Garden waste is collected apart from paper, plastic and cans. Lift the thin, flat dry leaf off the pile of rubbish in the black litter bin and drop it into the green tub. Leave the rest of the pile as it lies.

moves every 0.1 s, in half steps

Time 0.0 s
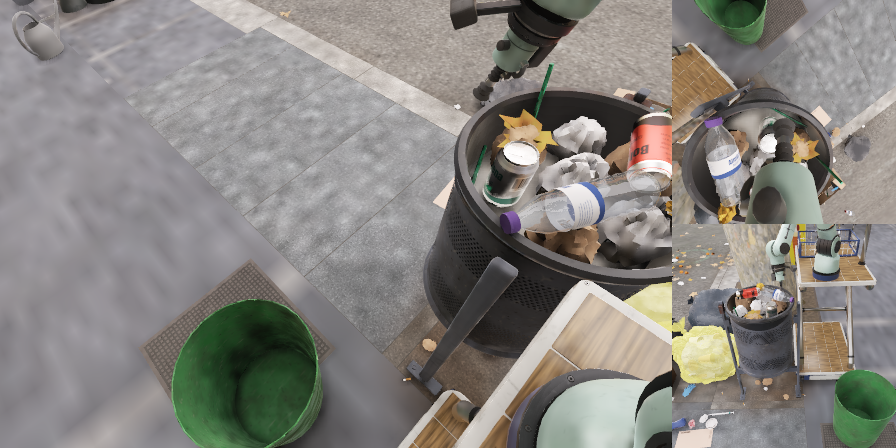C556 R543578351472595512468478592040e548457288

R500498497
R506498500500504503500
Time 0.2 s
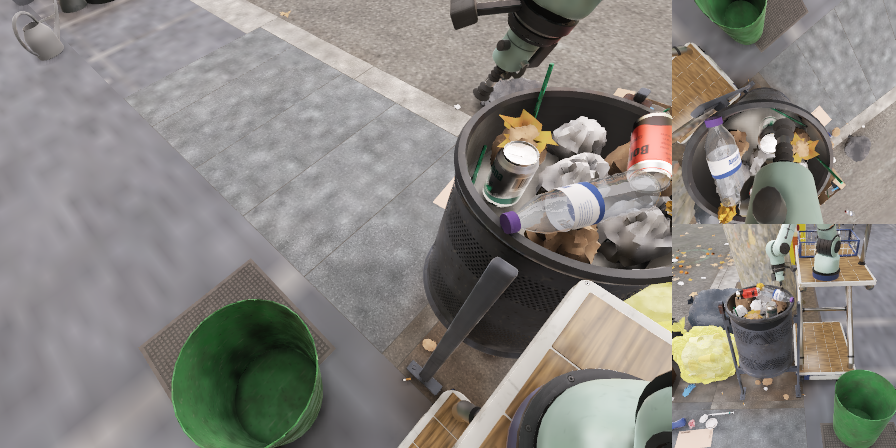C556 R543578351472595512468478592040e548457288

R514498507500510506500
R525496513498518510500
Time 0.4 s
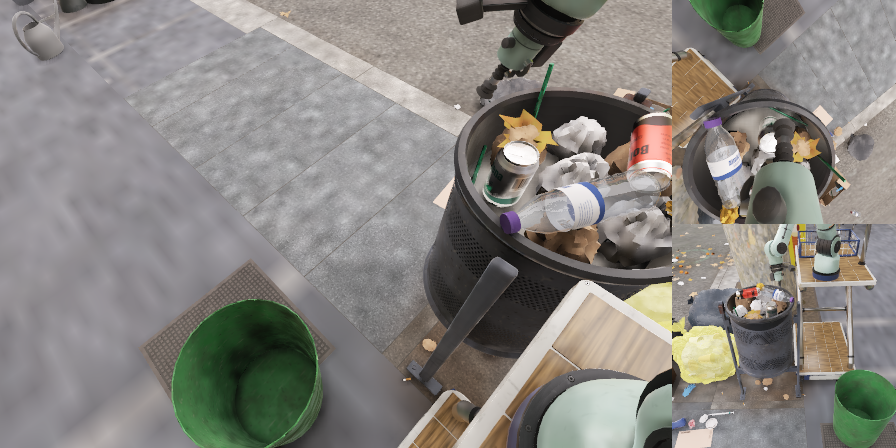C556 R545578353470594513474478594040e549458289

R530496516497524515500
R531498518499526520500
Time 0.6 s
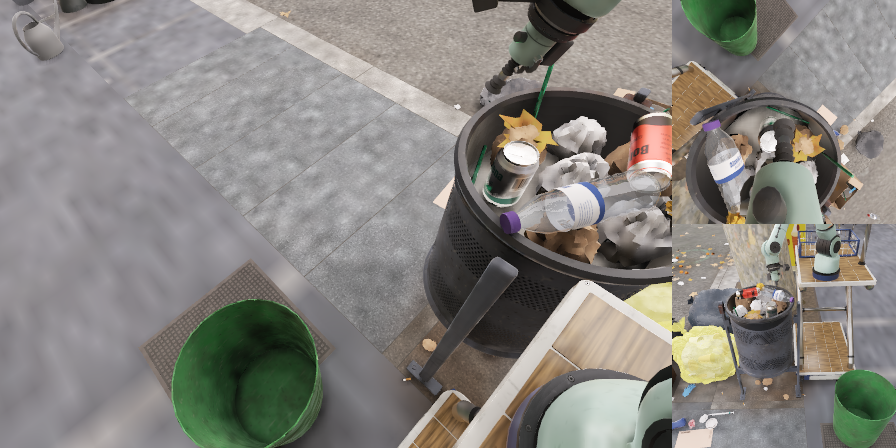C556 R548578355465592516484478596040e552459291

R534498518501528523500
R534498518502528524500
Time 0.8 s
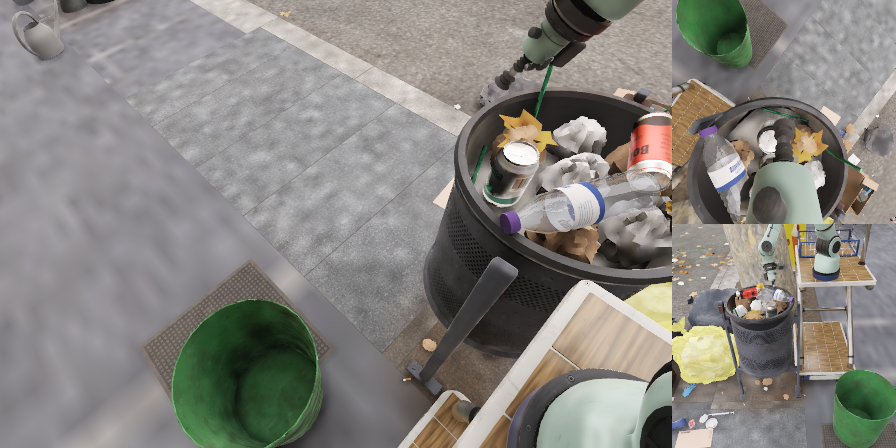C556 R552578357459589520497477597040e556460293

R531498518504528526500
R530500516504528526500
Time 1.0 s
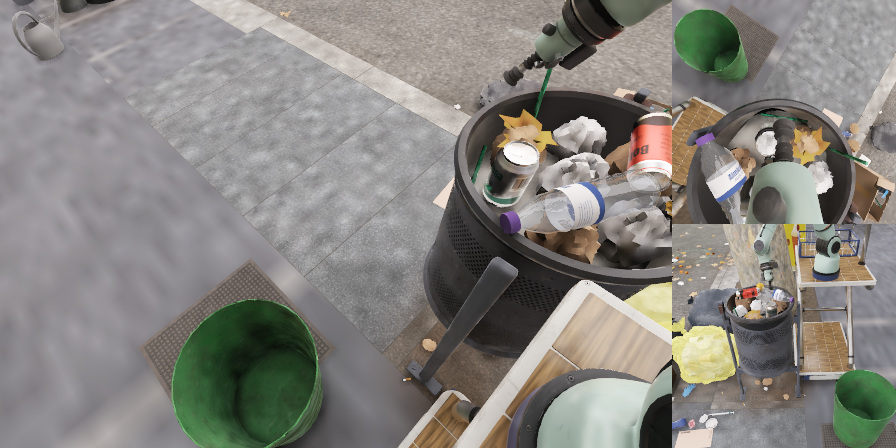C556 R555578360453584526510476597040e561461294

R530502516504526526500
R530504516504526526500
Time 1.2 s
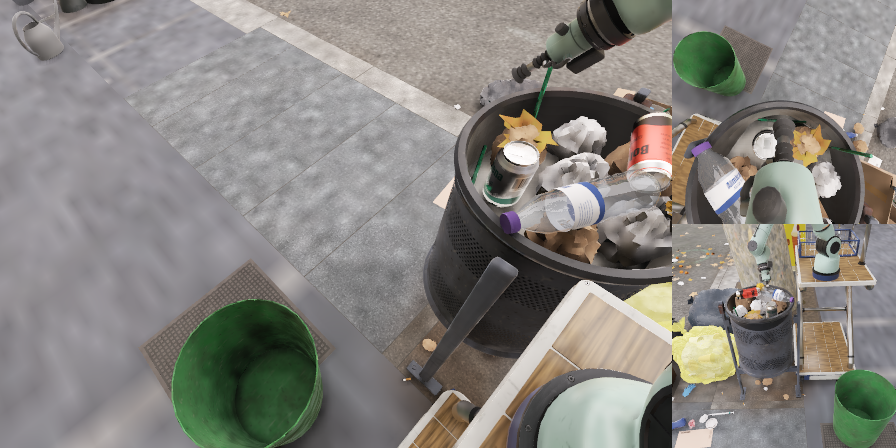C556 R559579362448579532522476595040e566463296

R533508517504528526500
R534510518501530523500
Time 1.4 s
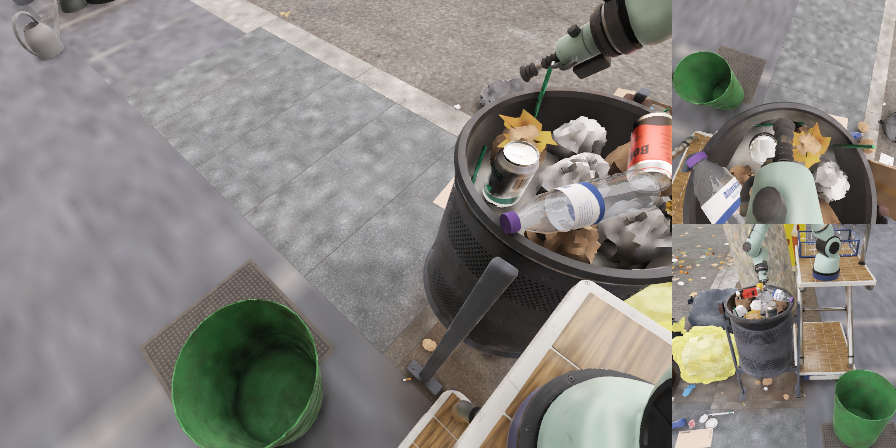C556 R562580364445574539534478591040e572465298

R534514518499530520500
R534520518495532515500
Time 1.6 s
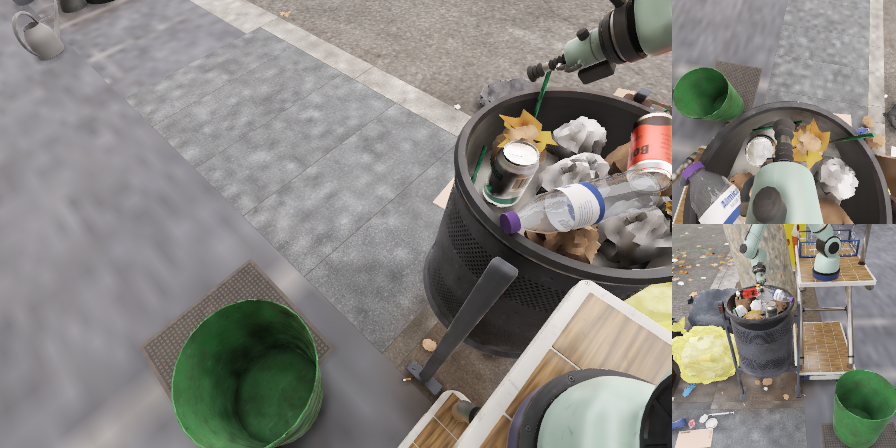C556 R566582366444570544546482587040e576467300

R535524520489532509500
R533528519483530502500
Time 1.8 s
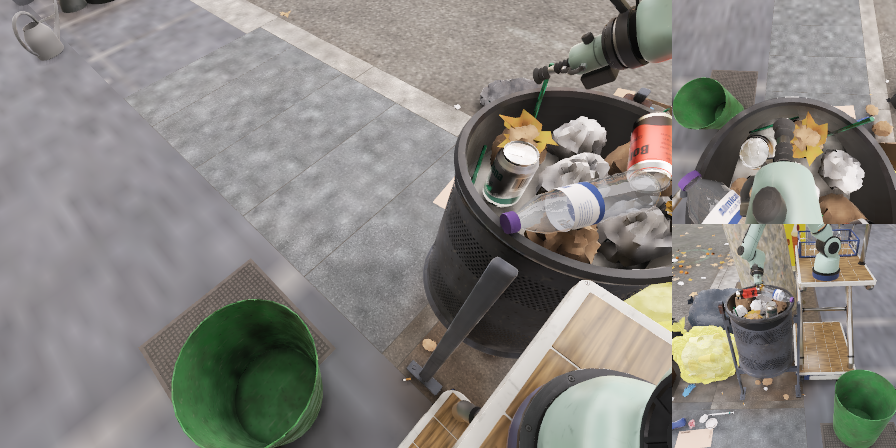C556 R570585369448571547557488582040e578469302

R527530516478528496500
R525532513477528491500
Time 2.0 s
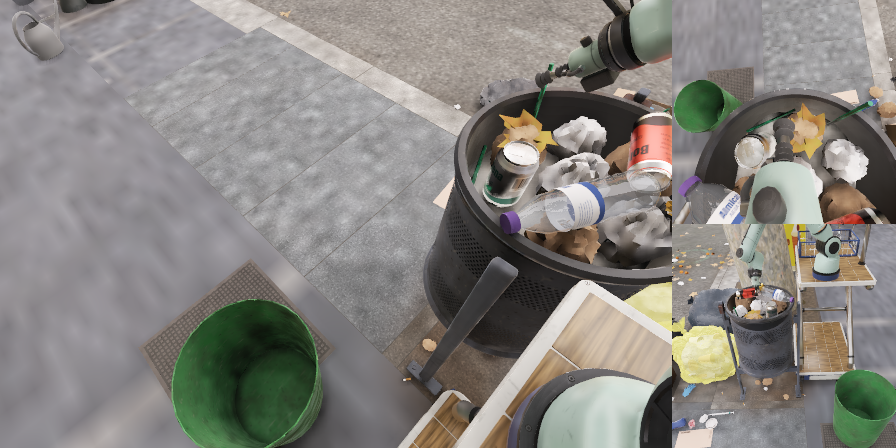C556 R573589371454577545565494576040e576471305

R522534510475526487500
R518536508476522484500
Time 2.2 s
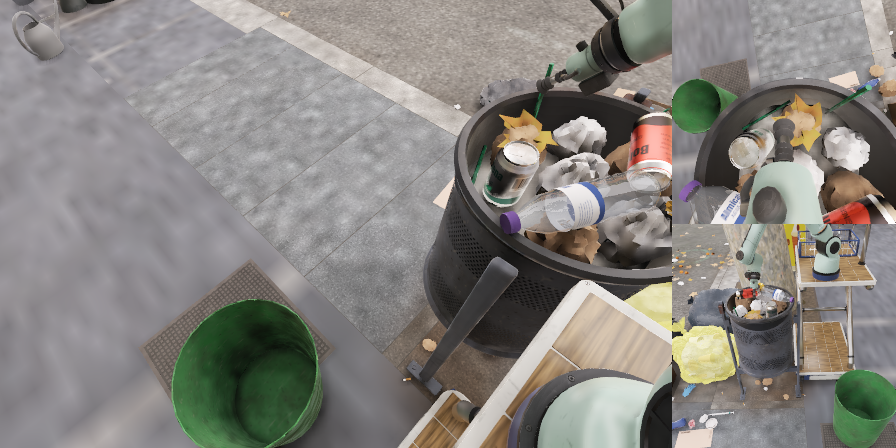C556 R575593372462583541571497570040e573473308

R512536505474520483500
R510538505472520482500
